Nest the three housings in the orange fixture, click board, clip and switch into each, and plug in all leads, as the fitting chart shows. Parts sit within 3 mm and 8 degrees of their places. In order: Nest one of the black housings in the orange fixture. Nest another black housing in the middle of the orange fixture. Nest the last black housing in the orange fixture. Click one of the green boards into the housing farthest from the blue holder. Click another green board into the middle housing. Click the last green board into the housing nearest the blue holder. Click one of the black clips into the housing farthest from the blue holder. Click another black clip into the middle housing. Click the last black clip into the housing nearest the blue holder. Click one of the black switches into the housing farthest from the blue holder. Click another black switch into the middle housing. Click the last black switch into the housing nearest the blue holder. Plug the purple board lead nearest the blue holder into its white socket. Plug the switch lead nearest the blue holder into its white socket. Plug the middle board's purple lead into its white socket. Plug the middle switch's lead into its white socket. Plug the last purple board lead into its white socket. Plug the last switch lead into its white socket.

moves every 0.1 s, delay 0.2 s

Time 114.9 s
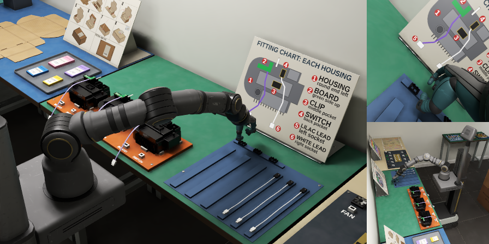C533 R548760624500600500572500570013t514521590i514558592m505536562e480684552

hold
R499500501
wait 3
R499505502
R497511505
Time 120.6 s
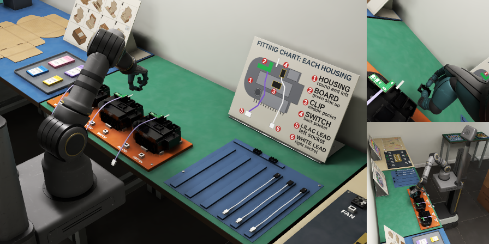C533 R454740674500600500572501569005t515525590i515550592m505537553e445658584

R446499536501500500500e472527532
R446499536e468532532
R446499537e462537531
R447504533e457541528
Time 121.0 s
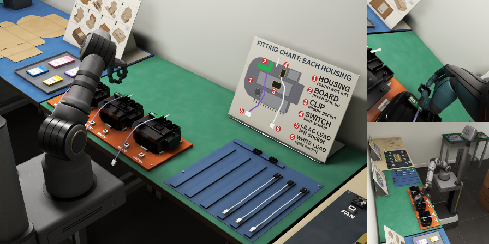C533 R437739686500600499572501569005t515525590i515550592m505537553e436667595

R449513528e452546524
R458520518501501499500e459543516
R472524506
R487520499
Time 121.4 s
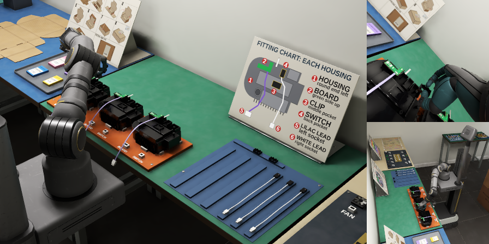C533 R415741700500600499572501569005t515525590i515550592m505537553e421681605

R496512497
hold
hold
hold
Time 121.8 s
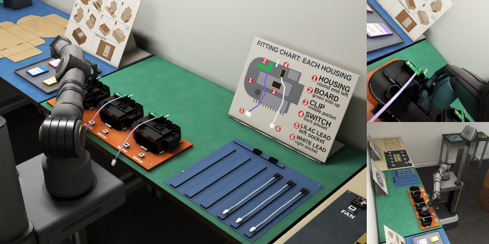C533 R407749701501600500573500569005t515525590i515550592m505537553e415688608

hold
hold
R502499499
hold
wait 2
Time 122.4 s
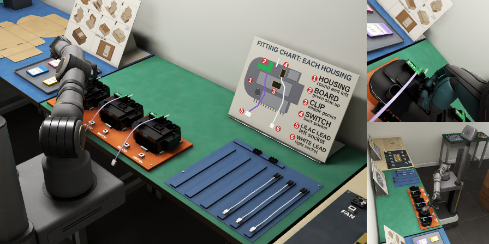C533 R408749701501600500573499569005t515525590i515550592m505537553e415688607

R501503499
R501506499
R501507499
R501505499
R501504499500501501500
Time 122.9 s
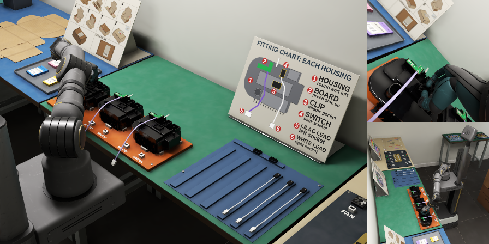C533 R408750701501600500573500569005t515525590i515550592m505537553e416688607

R501503499
R501503500
R500502500
R500502499
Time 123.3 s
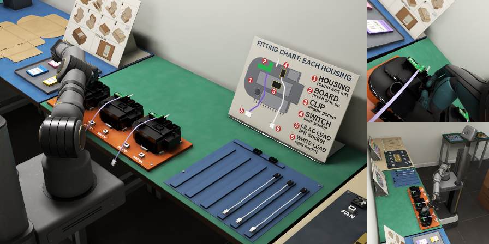C533 R408752701500600500573500568005t515525590i515550592m505537553e416689608

R500502499
hold
hold
Rt500506498
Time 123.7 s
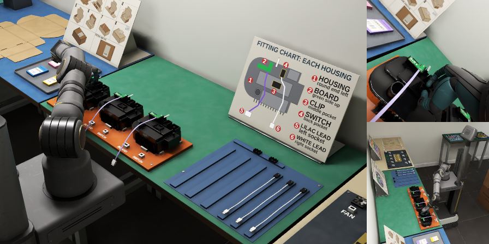C533 R408753701500600500573500568005t515526590i515550592m505537553e416690608

hold
hold
Rt500503499i501496498
Rt500500499i500499500
Rt500499500i500501500
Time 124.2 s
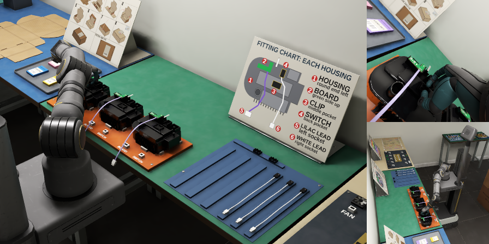C533 R408753701500600500573500568005t515525590i515550592m505537553e415690608

Rt500498500i500502500
Rt500497500i500503500
Rt500498500
Rt500500501i499502500
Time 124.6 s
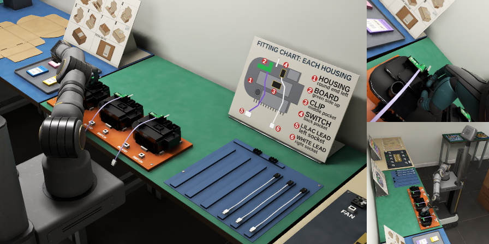C533 R408753701500600500573500568007t515524590i515551592m505537553e415690608

Rt500501500
R501496499
R502491499500499500500
R502490499t500505500i501494500m500499509
R502493499
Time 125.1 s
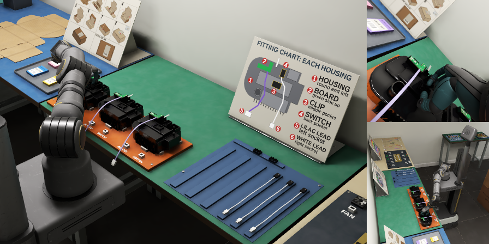C533 R408753701500600500573500568009t515523590i515553592m505537553e415690608

Ri501494499
Rt500502500i501494499
Rt500502500i501495499
Rt500503500
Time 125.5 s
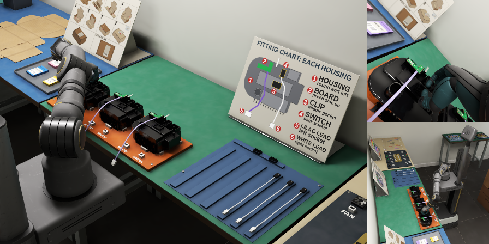C533 R408750701500600500573500569002t515528591i515548592m505536562e416688607

Rt500504500i500498500
Rt500504500
Rt500505500
Rt500505500
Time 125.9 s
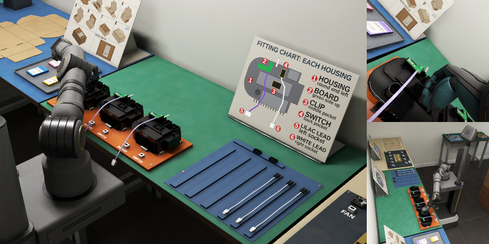C533 R408750701500600500573500569000t515530591i516543591m505536562e416688607

Rt500501499i500498499
Rt500502498i500496498m500500498
hold
Ri501497498m500500497
R501501499
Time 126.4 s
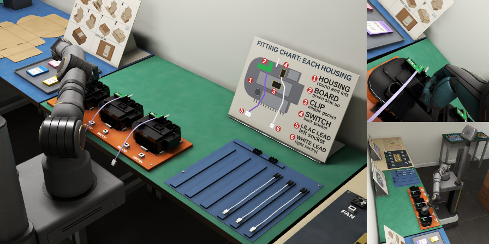C533 R408750701500600500573500569000t515533591i516542592m506536561e416688607

R501504499m500500498
R501507499
R501509499m500500499
R501509499t500502499i500498499
R501510499t501503499i500497499
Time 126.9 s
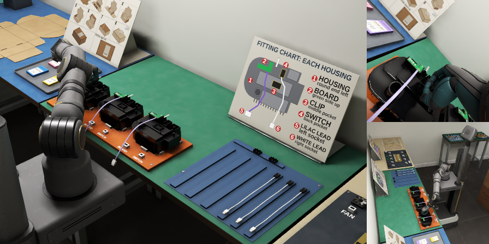C533 R408752701500600500573500569000t514533590i517542591m506536558e416688608

R500511499t501506498i501495498m500501499
Rt501506497i501494497m500500498
Rm500500497
Rt501506498i499495498
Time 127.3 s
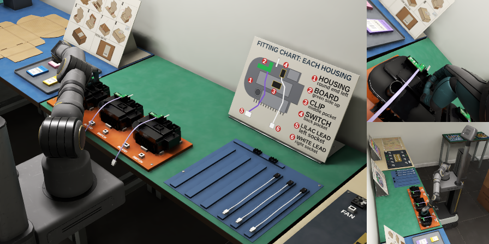C533 R408753701500600501573499568000t514533590i517542590m506536558e416689608

Rm500500498
Rm500501498
R501504499t501505499i499497499m500500499
R500495499t500500501i498502500m500500503
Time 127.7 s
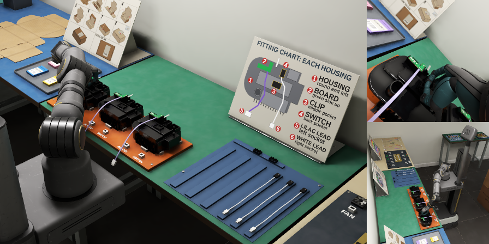C533 R408753701500600501573499568000t515533589i518541590m506537555e416689608

R506481496t500496501i498506501m500499507
R517465490t500489502i498513502m500500508
R531459482t500489501i499514502
R543468474i498511500
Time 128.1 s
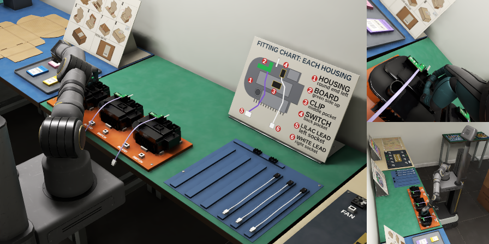C533 R408751700500600500573500569000t514532590i517543590m506536557e417688607

R552481470t500496500i498505500e541459475
R556492468e540466472
R557497467
R557499467
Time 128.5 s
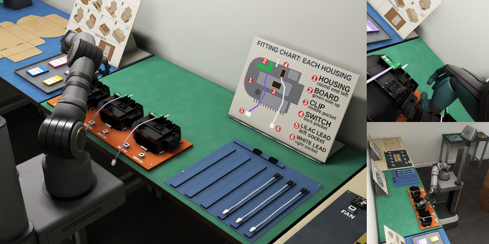C533 R422740693500600501573500569012t514522591i515557591m506537562e428671600

R557499467
R557500467
R557500467
R557500467e520486471
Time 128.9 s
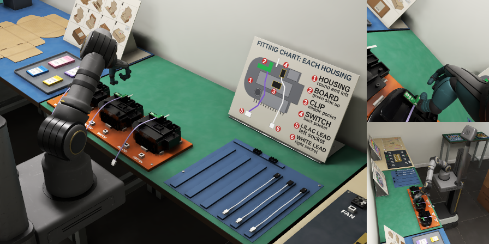C533 R439739683500600501573500569013t514521591i514558592m506537562e440661590

R557500467e519489472
R557500467e518491473
R556499467
R556499467
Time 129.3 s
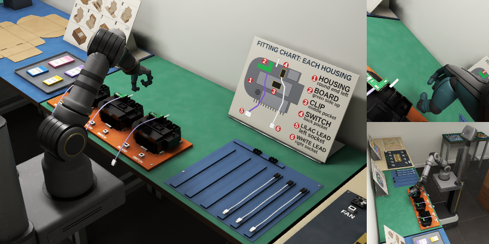C533 R462739669500600500573500569013t514521591i514558592m506537562e447656579

R556500467
R557500467500499500500
R557500467
R557499467e521506476
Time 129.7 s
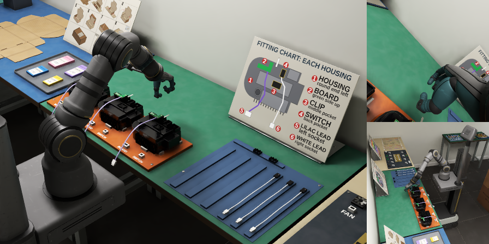C533 R482739658500600500573500569013t514521591i514558592m506537562e452653570

R557500467e523509476
R557500467e524512475
R556500467e523515476
R556500467e524518476
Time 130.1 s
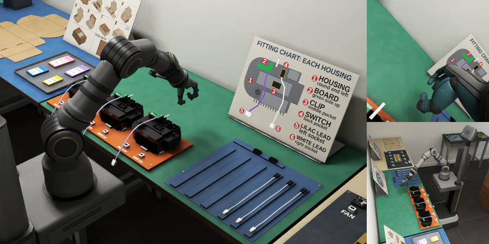C533 R503739646500600500572500569013t514521591i514558592m506537562e459655562

R556500467e524521476
R557500468e524524477
R556500468e522527479
R556501467e521530482
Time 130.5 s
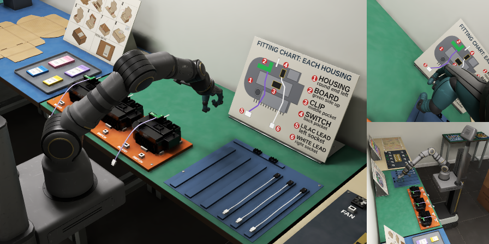C533 R523739634500600500572500569013t514521591i514558592m506537562e468661553

R554508468e520534487
R551519470
R544533475
R535545480
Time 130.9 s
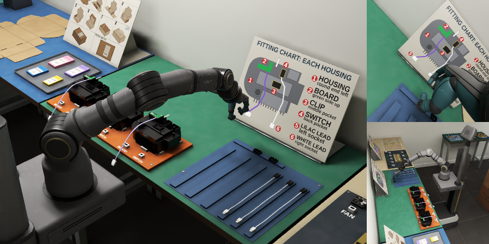C533 R543740622499600500572500569013t514521591i514558592m506537562e475672546

R526547485
R518540490
R511526494
hold
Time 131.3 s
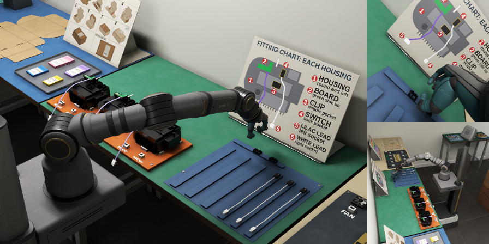C533 R557754614499600500572501569013t514521591i514558592m506537562e481687546

hold
hold
hold
R500500500
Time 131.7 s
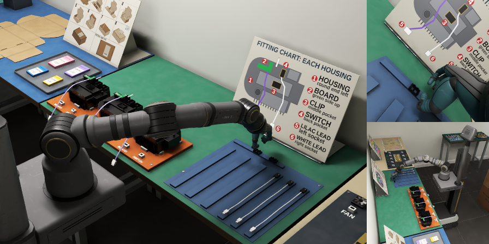C533 R559761613500600500572500569013t514521591i514558592m506537562e482692548

hold
R499500501
hold
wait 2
R498505501500499500500
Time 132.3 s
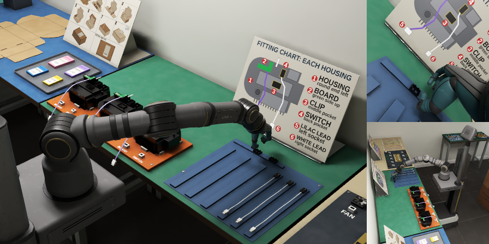C533 R559761613500600500572500569013t514521591i514558592m506537562e482692548

R496510503
R496515504500498500500
R496515504
R498514502
R499511501
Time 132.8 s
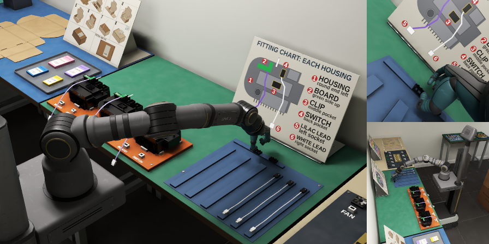C533 R558764614500600500571500570013t514521591i514558592m506537562e482693548

R500507500
hold
hold
Rt500503500i500497500
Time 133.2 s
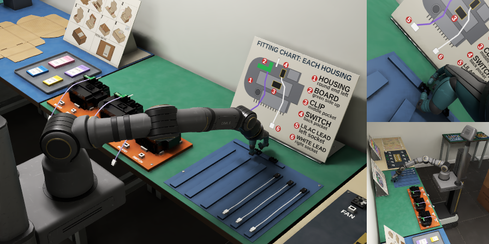C533 R558768614500600500571500571013t514521591i514558592m506537562e483695549

Rt501505500i501495500
Rt500505500i500495500
Ri501495500
Ri501495500
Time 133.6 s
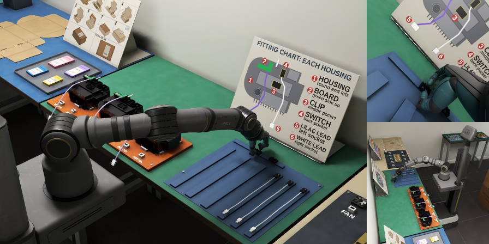C533 R558768614500600500571500571008t515525591i515554592m506537562e483695549

Rt500500499
Rt500499499i500498499
Rt500502498i500498498m500500498
Rm500500497
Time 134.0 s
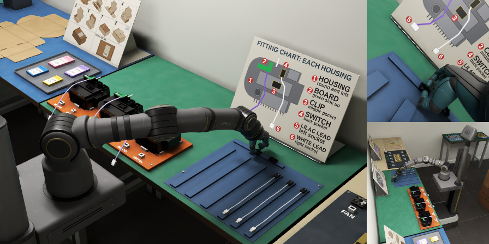C533 R558768614500600500571500571005t514525591i515550592m506537562e483695549

Rt501505499i501496499
Ri501495498m500500497
Rt501505498i501494498
Rt501506498i501493497m500500497
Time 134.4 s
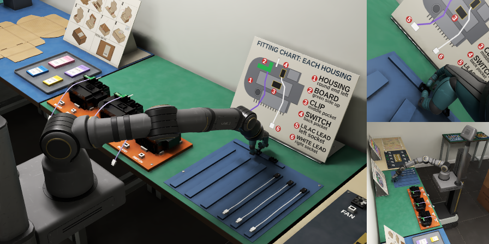C533 R558768614500600500571500571005t514526590i515550592m506537559e483695549

Rt501507497
R499499500m500500497
R499490499
R497478497
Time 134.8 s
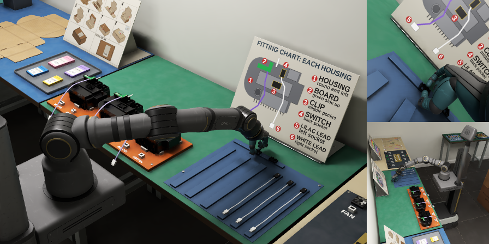C533 R558768614500600500571500571005t515526590i515550592m506537556e483695549

R491461491m500501498e495469481
R483450485500501500500e490456473
R475443483e484449470
R468445486500501500500e478447475
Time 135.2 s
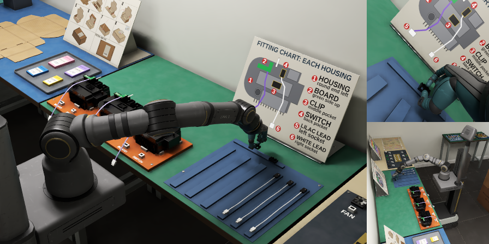C533 R556759613500600500571500571005t515526591i515550592m506538554e482690546

R458459500e476451486
R449475515e475455500
R443489527e476461513
R441496533e475465522
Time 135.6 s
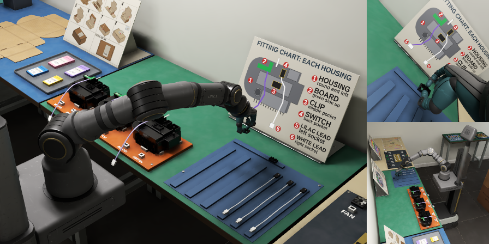C533 R544742609501600500572499570005t515526591i515550592m506538553e475671537

R442499534e474470527
R442499535e473473530
R442499535e473477531
R442499535
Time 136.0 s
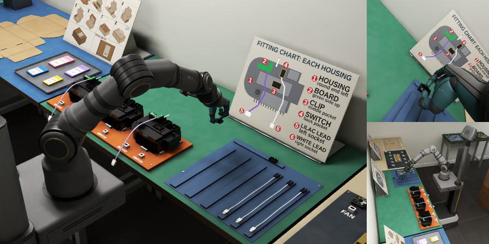C533 R523740621501600500572499570006t515526591i515550592m506538553e466658544

R443500535
R443500535
R443500535
R442499535500500501500e482496522
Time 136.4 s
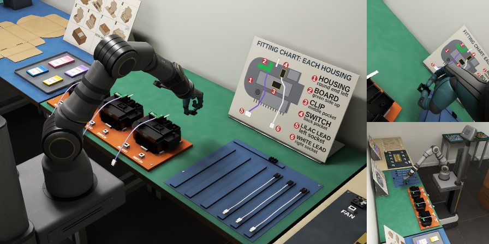C533 R502740634500600500572499570006t515526591i515550592m506538553e455650555

R443499535e486499520
R443499534e488502520
R443500534e489504522
R442500535
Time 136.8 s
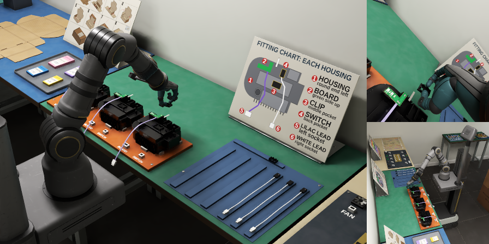C533 R481740646500600500572500570005t515526591i515550592m506538553e448647563

R443499535
R443501534
R445508529
R449516523
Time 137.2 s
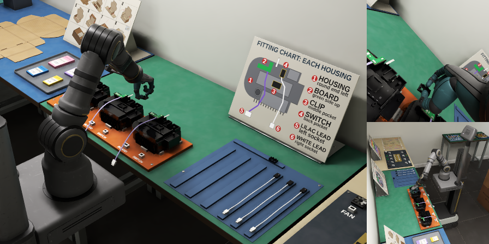C533 R460740659500600500572500570005t515526591i515550592m506538553e444649572

R463523512
R478524502
R491517497
R498508497
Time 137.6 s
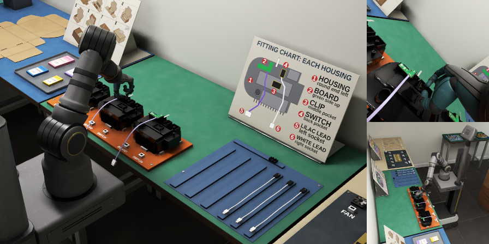C533 R443746667500600500572500570005t515526591i515550592m506538553e440654582

hold
hold
hold
hold
R501499499
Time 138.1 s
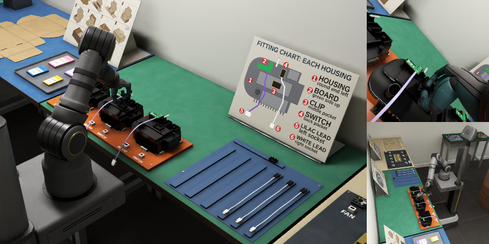C533 R442749666500600500572500570005t515526591i515550592m506538553e439655584

R502499499
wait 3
R500501500
R499504501500499500500
R500505501
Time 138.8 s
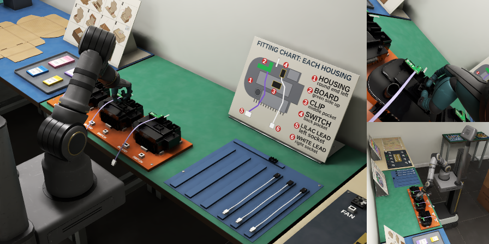C533 R442749666500600500572500570005t515526591i515550592m506538553e439655583

R500505500
R501504499
R501503499
R501503499
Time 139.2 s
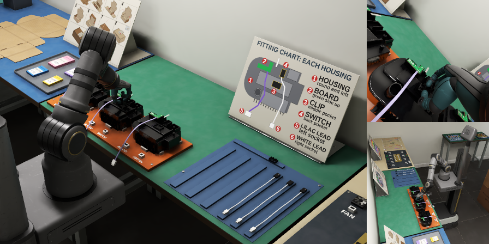C533 R442751666500600500571500570005t515526591i515550592m506538553e439656584

R501502500
R501502500
R501502500
hold
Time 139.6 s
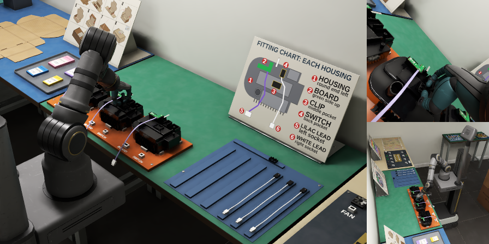C533 R442752666500600500571500570005t515526591i515550592m506538553e440656585

Rt501506498i501493496
hold
hold
Rt501503499i501496498
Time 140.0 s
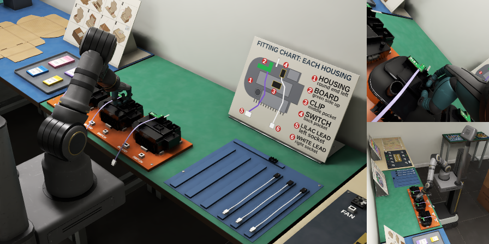C533 R442752666500600500571500570006t515526591i515550592m506538553e440657585

Rt499500500i500500501
Rt500499500i500501500
Rt500498500i500502500
Rt500497500i500503500
